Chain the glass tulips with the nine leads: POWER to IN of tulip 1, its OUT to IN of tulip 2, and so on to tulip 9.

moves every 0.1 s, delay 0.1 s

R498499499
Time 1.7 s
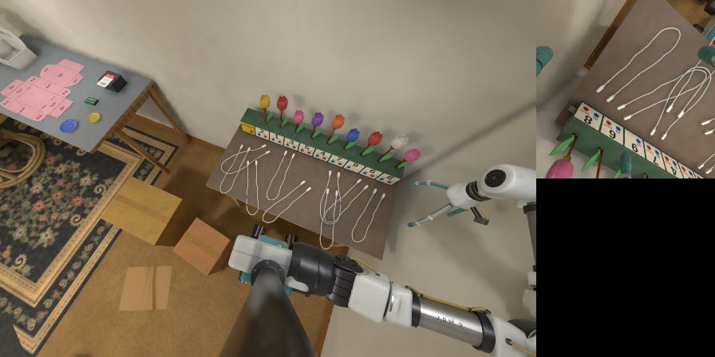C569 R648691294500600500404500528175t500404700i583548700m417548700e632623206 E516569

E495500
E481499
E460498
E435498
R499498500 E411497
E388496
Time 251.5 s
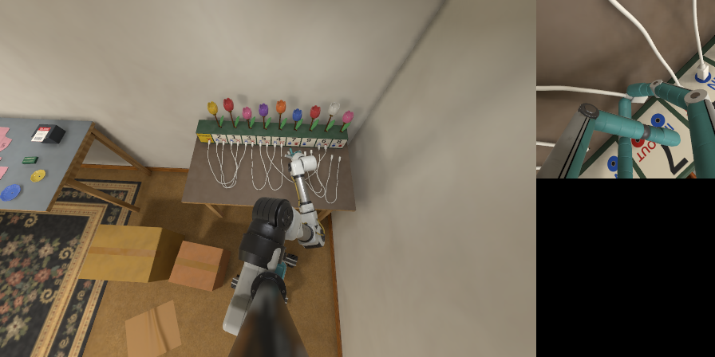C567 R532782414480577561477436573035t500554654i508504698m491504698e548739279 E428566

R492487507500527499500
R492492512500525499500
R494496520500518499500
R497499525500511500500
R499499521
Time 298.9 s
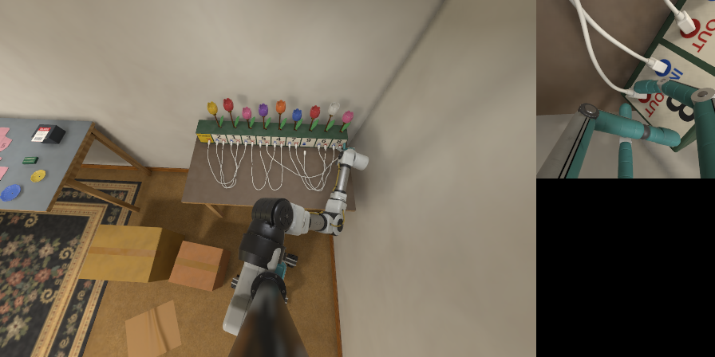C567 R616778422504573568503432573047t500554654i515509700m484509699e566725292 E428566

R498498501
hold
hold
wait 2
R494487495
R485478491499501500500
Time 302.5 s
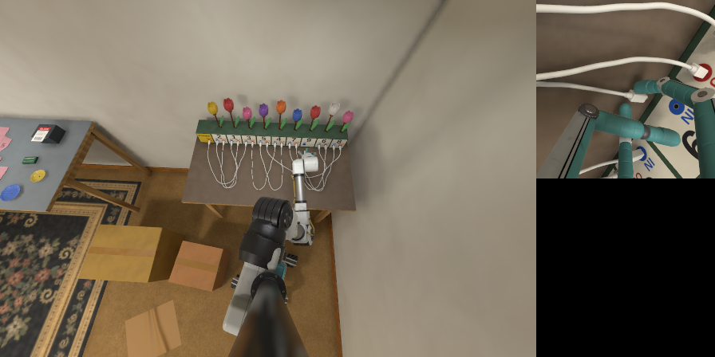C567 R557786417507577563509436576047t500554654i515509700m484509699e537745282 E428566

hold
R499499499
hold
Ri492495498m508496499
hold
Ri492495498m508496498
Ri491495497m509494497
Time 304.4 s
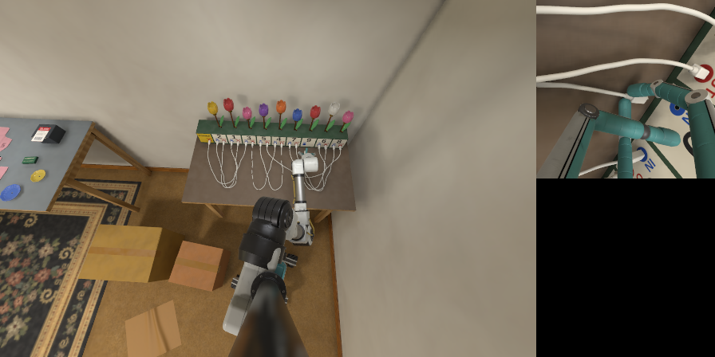C567 R557786418507577564509436576036t500554654i508504698m491504698e536745282 E428566

R497473510500495499500
R495477517500494499500
R494485516
R496493510
R498496503
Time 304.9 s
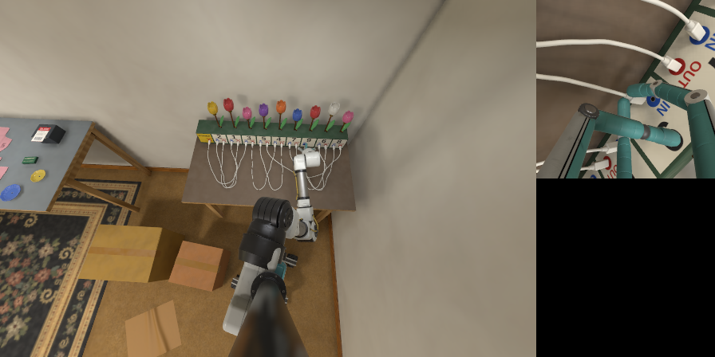C567 R556779422503577564503436577035t500554654i508504698m491503698e541743286 E428566

hold
hold
hold
R497497500
R495496501
hold
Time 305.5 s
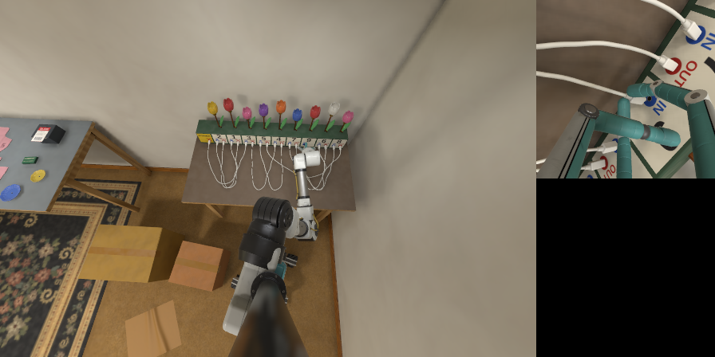C567 R556778422503577564503436577035t500554654i508504698m491503698e542743287 E428566

R497497502
R499498502
R499499503e497501508
R499499503
R499499503
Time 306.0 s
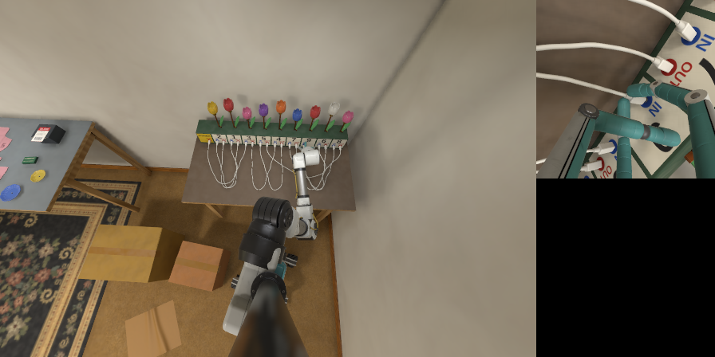C567 R555778424503577564503436577035t500554654i508504698m491502698e541743288 E428566

R501498503
R502499504500501500500
R502499503
hold
hold
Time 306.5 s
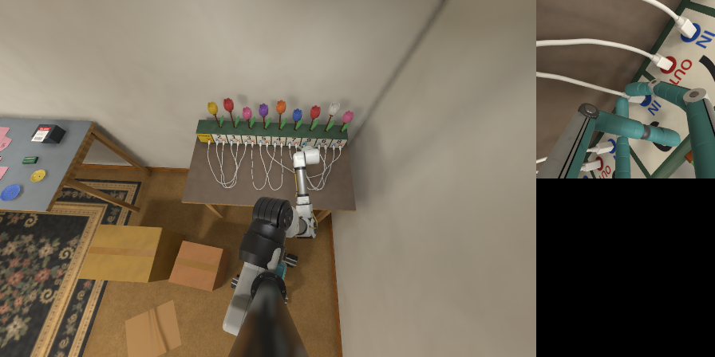C567 R555778425504577564504436577034t500554654i508501698m491500697e541743290 E428566

hold
hold
R500498502
R500498504
R500497509
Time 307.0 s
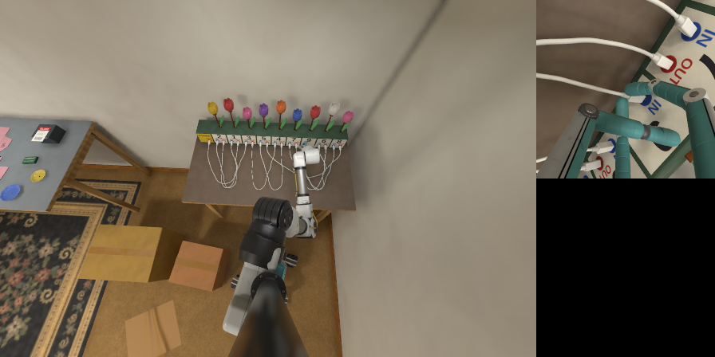C566 R556778425504577564504436577034t500554654i508501698m491500697e541743290 E428566

R500496514
R500495518i490504498
R499494520i491505499m510504498
R499496517i493507500m510508499
R498497510i492501498m507516502
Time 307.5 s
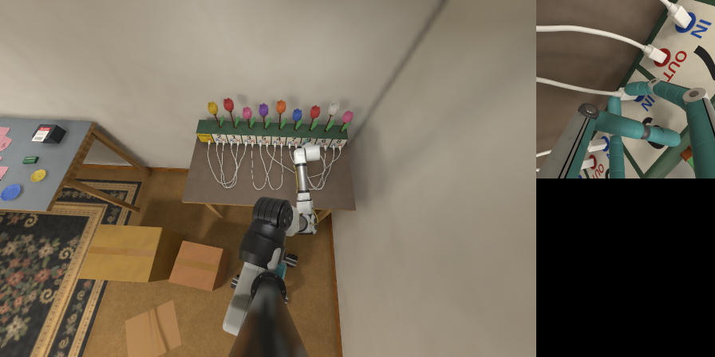C566 R557777430504577563504437577038t500554654i509500698m490491694e542742295 E428566

R497501496i493498498m502522505
R497504486i494497498m497524507
R497504485
Ri493496497m500517504
R498500496i492499498m506507500
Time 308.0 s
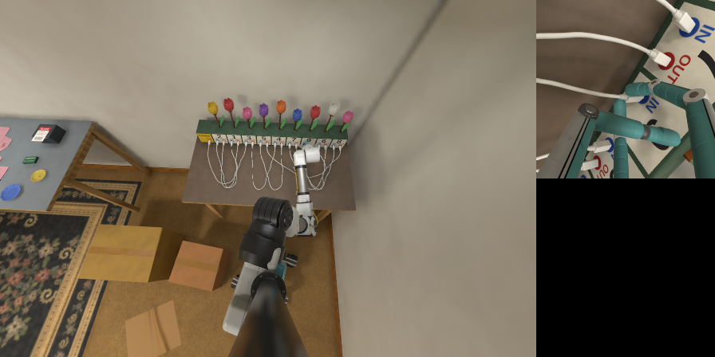C566 R556778427504577563504436577035t500554654i507500697m488500698e541743293 E428566

Ri492502498m509502498
Ri492503499m511499497
Ri492505499m514495495
R498498500i493506499m515494494
R496499501
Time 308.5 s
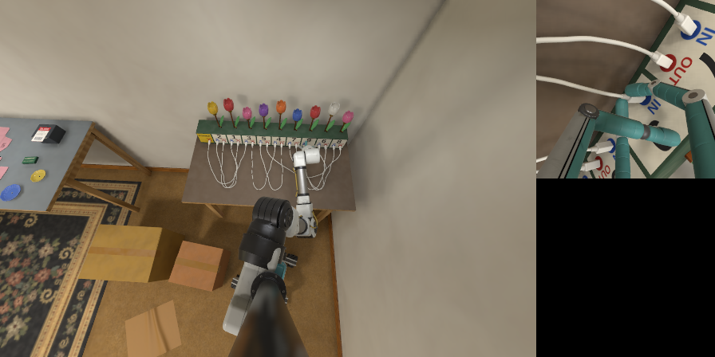C567 R556778426504577564504436577035t500554654i508502698m490500698e541743291 E428566

R495499504501499500500
R496498507
R498497511
R499496513
R499496515
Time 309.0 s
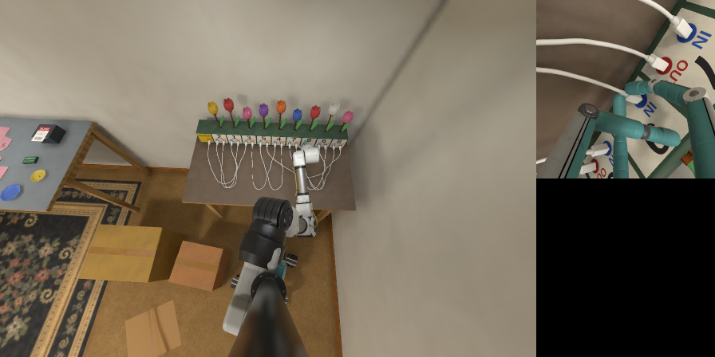C566 R555778427503577564503436577035t500554654i509499697m494494694e541743292 E428566

R500496517i491510500m508504499
R499496516i491511500m507508500
R497497512i495498498m500514504
Ri499494499m492519508
R498497507i500491499m485521511
